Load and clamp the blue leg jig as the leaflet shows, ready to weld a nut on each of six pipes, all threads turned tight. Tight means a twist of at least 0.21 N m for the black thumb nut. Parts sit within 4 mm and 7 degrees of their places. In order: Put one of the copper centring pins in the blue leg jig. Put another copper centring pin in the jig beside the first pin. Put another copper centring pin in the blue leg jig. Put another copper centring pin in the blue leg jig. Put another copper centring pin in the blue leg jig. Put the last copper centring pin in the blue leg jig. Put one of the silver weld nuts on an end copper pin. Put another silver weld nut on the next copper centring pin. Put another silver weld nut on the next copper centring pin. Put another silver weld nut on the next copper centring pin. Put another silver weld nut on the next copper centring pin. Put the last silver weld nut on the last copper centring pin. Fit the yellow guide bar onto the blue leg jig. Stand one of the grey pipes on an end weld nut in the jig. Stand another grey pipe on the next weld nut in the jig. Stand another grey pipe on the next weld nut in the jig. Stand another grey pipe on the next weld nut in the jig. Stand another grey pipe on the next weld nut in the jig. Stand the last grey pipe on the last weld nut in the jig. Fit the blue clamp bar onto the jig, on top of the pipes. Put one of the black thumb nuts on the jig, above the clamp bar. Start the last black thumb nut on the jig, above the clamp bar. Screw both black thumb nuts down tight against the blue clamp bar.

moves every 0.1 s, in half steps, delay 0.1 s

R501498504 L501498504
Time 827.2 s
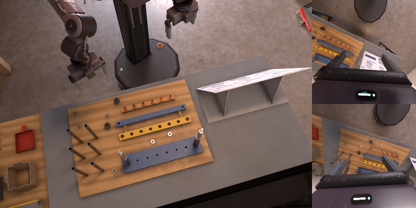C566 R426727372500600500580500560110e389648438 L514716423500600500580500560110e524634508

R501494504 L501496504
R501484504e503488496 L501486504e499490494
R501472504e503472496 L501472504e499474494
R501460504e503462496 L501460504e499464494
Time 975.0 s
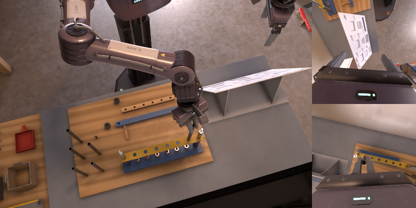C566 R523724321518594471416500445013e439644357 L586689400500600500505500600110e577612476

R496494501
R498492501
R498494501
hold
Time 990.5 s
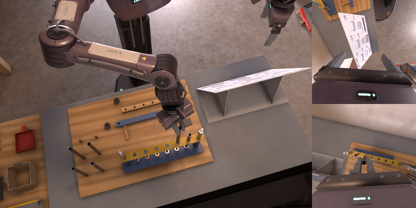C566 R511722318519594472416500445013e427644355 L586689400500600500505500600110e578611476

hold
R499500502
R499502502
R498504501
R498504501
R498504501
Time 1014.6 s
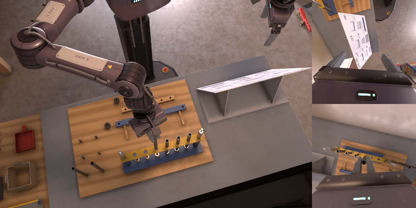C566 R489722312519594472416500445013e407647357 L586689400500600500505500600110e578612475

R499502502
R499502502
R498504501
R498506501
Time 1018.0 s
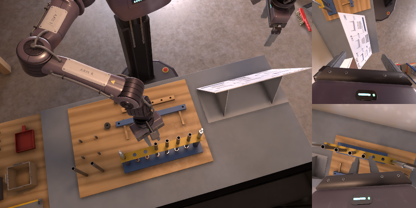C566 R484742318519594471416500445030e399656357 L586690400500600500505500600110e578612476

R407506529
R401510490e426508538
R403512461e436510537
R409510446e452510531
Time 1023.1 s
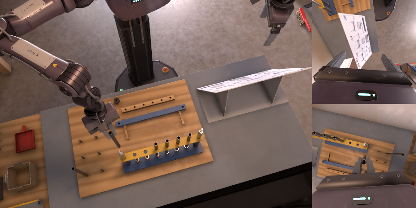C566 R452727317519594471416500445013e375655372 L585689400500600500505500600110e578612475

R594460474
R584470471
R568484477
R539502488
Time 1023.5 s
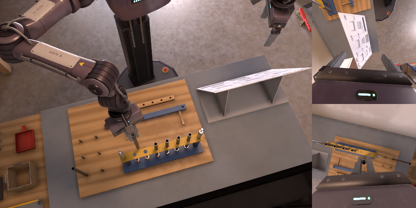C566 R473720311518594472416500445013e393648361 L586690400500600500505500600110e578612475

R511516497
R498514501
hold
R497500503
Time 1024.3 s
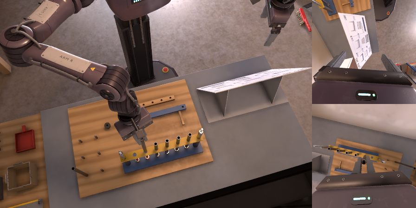C566 R478722309519594471416500445013e398649359 L586689400500600500505500600110e578612475

hold
hold
R498496501
hold
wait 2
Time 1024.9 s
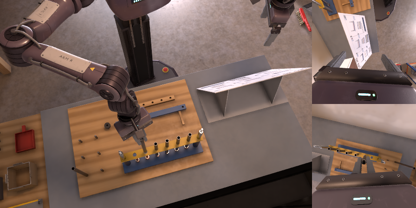C566 R478722309519594471417500445013e397649359 L586689400500600500505500600110e578612475

R499500504
R499502502
R499504502
R499504502
R499504504
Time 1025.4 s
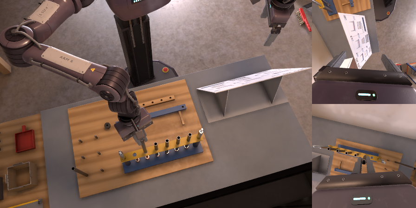C566 R478723309519594471416500445013e398649359 L585689400500600500505500600110e578612475

R499504504
R499506502
R499508502
R499508504
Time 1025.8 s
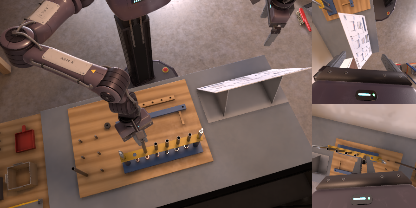C566 R478725309519594471416500445013e398650359 L585689400500600500505500600110e578612475

hold
hold
hold
R498510501
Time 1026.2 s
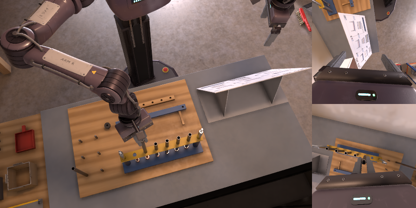C566 R478726309519594471417500445013e398650359 L585689400500600500505500600110e578612475

R498526501
R499544502
R499558502e515518492
R499564502e512518493
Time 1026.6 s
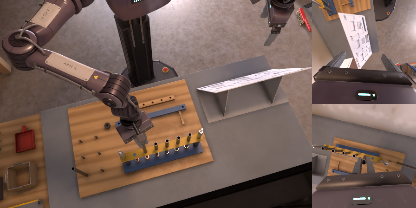C566 R478735309519594471416500445013e398653358 L585689400500600500505500600110e578612475

R499560504
R499546504
R497532503
R499526504
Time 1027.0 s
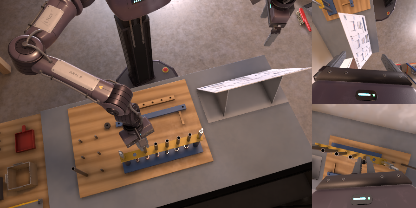C566 R478747309519594471416500445013e399657357 L585689400500600500505500600110e578612475

R499522502
R499516502
R499510502
hold
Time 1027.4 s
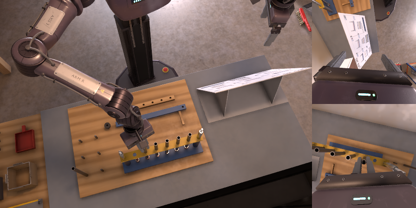C566 R478751309519594471416500445013e400659357 L585689400500600500505500600110e578612475

R497502503500500500510
hold
R499500502
hold
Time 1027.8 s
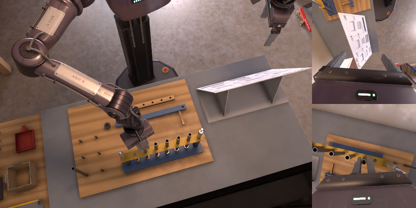C566 R478751309519594471416500445023e400660357 L585689400500600500505500600110e578612475

hold
hold
R497486503
R495472503500500500507
R482454505
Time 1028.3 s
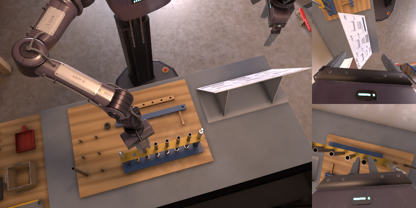C566 R478750309519594471417500445023e399659357 L586690400500600500505500600110e578612475

R464446511
R437468520
R413494524
R401504523
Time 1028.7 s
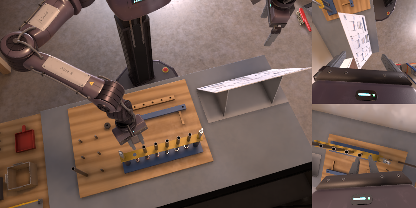C566 R467742312519594471416500445030e386657363 L586690400500600500505500600110e578612475

R399506520
R402508511
R403508499
R407506483
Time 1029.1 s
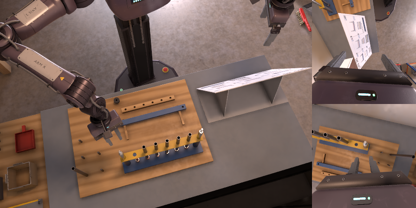C566 R445743315519594471417500445030e370661376 L585689400500600500505500600110e578612475

R411506470
R417506455
R423506442
R426506436e509494490
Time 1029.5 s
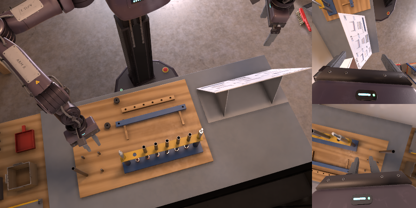C566 R425745306519594472417500445030e365663381 L585689400500600500505500600110e578612475

R430506436e517490484
R441512443
R452518454
R473524476
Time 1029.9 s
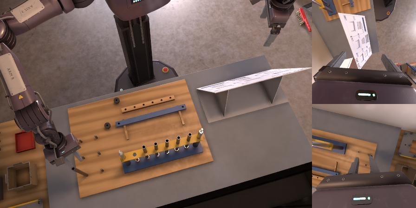C566 R411748292519594472417500445030e368662377 L585689400500600500505500600110e578612475

R493522496
R501512504
hold
R501498504
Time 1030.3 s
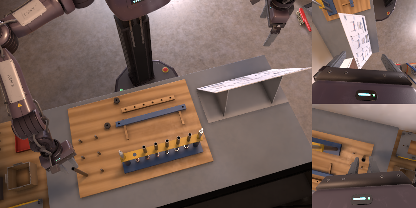C566 R408752290519594472417500445030e369663376 L585689400500600500505500600110e578612475

hold
hold
hold
R503498503
hold
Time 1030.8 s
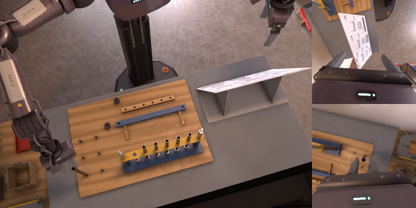C566 R408752290519594472416500445030e369663376 L585689400500600500505500600110e578612475

hold
hold
R503510503500500500493
R503522503
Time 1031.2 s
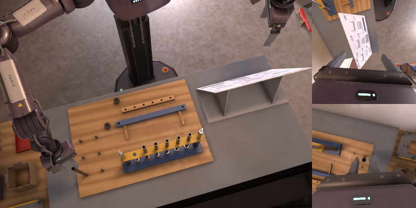C566 R409754290519594472416500445030e370663376 L585689400500600500505500600110e578612475

R501530502
R501530502
R501520502
R501508504
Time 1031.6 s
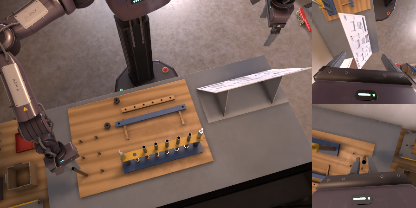C566 R409760290519594472416500445023e371664375 L585689400500600500505500600110e578612475

R501500504
hold
hold
R501498502500500500477
hold
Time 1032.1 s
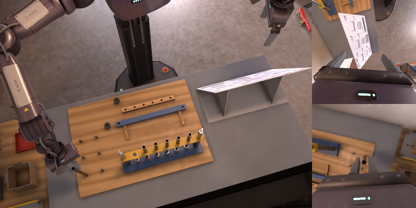C566 R409760290519594472416500445023e371664375 L585689400500600500505500600110e578612475

hold
hold
hold
hold
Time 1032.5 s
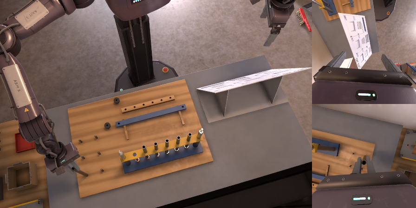C566 R409761290519594472416500445014e371664374 L585689400500600500505500600110e578612475

hold
hold
R501484504
R501468504
R501442502
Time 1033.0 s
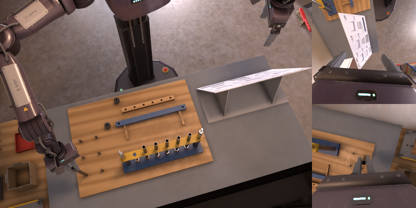C566 R409758290519594472416500445013e370664375 L585689400500600500505500600110e578612475

R505422505
R521414514
R543418524
R563432534
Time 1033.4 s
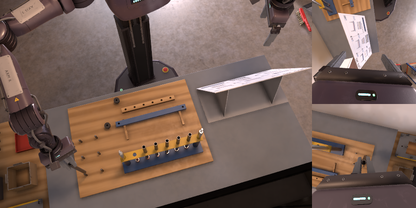C566 R414740293519594471416500445013e368661378 L585689400500600500505500600110e578612475

R578444540e511482491
R582450543e514478487
R581450545
R579450544
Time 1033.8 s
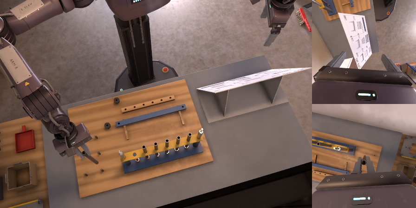C566 R431729301519594471416500445013e369658377 L585690400500600500505500600110e578612475

R580448542
R580450542
R582452541
R587464522
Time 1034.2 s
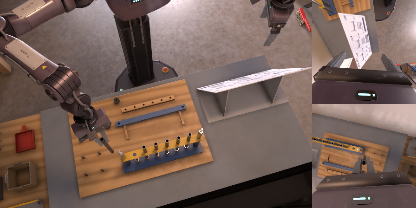C566 R449718310519594472416500445013e376653371 L585689400500600500505500600110e578612475

R589480499
R575506483e567478460
R554526475
R525528484
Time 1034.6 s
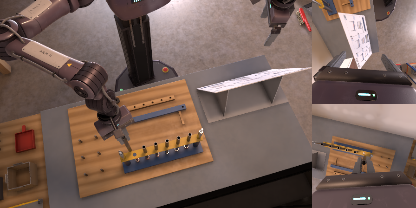C566 R465718308518594472416500445013e386649365 L586690400500600500505500600110e578612475

R503520497
R495510503
hold
hold
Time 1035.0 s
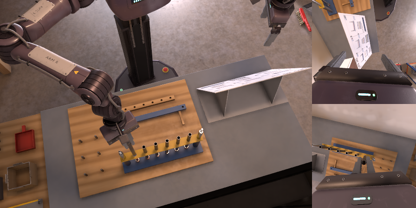C566 R466722306519594472416500445013e390650363 L585689400500600500505500600110e578612476

hold
R501500502
hold
hold
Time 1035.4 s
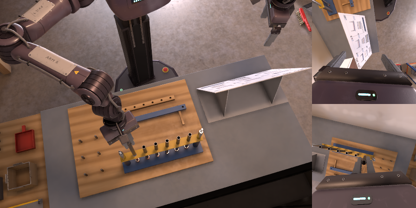C566 R467722306519594472417500445013e390650362 L586690400500600500505500600110e578612475

hold
R497496503
R497496503
hold
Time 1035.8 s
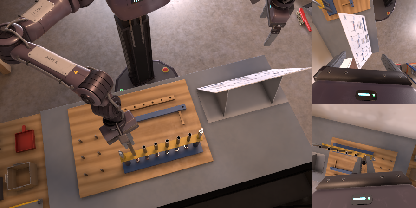C566 R466722306519594472416500445013e389650363 L585689400500600500505500600110e578612475

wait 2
R499500502
R502500501
R502502501
hold
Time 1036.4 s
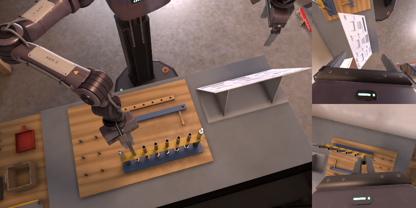C566 R467722306519594472416500445013e390650362 L585689400500600500505500600110e578612475

R499502504
R499502504
R499504504
R499506502
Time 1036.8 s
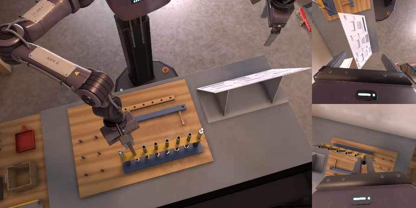C566 R467723306519594472416500445013e390651362 L585689400500600500505500600110e578612475

R499508502
R499512502
R499498502
hold
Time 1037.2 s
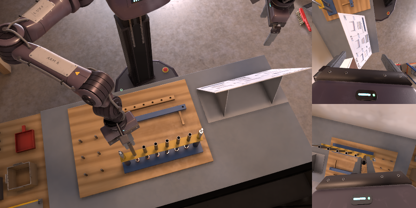C566 R467724306519594471416500445013e390651362 L585689400500600500505500600110e578612475

hold
hold
R497498503
hold
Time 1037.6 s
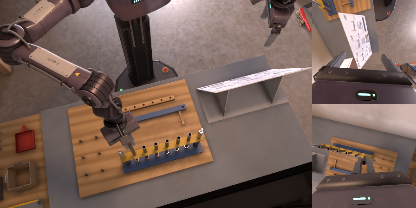C566 R467724306519594472416500445013e390651362 L585689400500600500505500600110e578612475

hold
R499496502
R499492502
hold
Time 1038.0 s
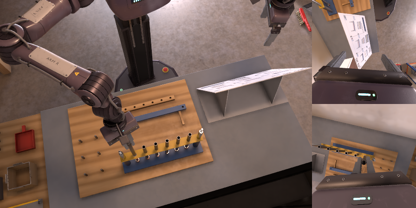C566 R467723306519594472416500445013e390651362 L585689400500600500505500600110e578612475

R499496502
R499502502
R499504502
R499504502
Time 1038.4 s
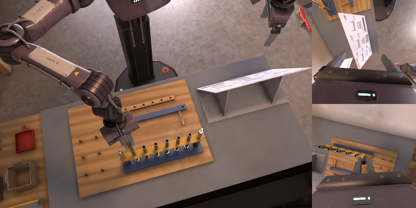C566 R467723306519594472416500445013e390651362 L585689400500600500505500600110e578612475

R499506502
R499510502
R498514501
R498498501
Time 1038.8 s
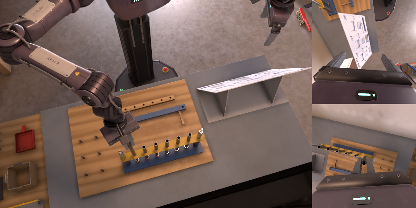C566 R467724306519594471416500445013e390651362 L585689400500600500505500600110e578612475

hold
hold
hold
hold
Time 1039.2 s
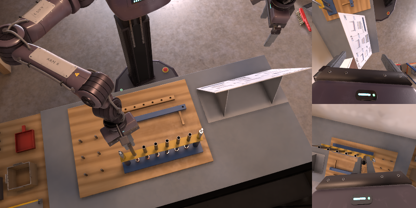C566 R467724305519594472416500445013e390651362 L586690400500600500505500600110e578612475

hold
hold
R499494502
R499492502
